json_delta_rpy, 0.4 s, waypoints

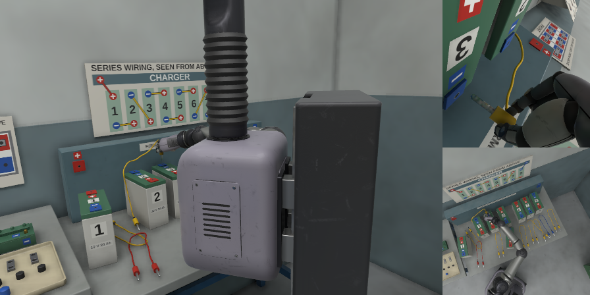R 510 -587 231, 73 -60 -33, 64 77 1, 4, tips 13 27 104, 14 49 105, 6 37 53, -8 37 46. Base. Camera -94 459 503, 31 -92 -22, -95 -31 -4

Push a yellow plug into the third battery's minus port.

{"arm": {"position": {"x": 11.3, "y": -11.0, "z": -5.0}, "rotation": {"roll": -1.2, "pitch": -1.0, "yaw": -0.9}, "grip": 0.00, "thumb": {"thumb_x": 1.0, "thumb_y": 10.5, "thumb_z": -3.5}, "index": {"index_x": 0.9, "index_y": -10.0, "index_z": -3.5}, "middle": {"middle_x": 0.0, "middle_y": 0.1, "middle_z": 0.0}, "ring": {"ring_x": 0.0, "ring_y": 0.1, "ring_z": 0.0}}, "base": {"forward": 0.3, "left": 0.4, "turn_left": 0.0}}
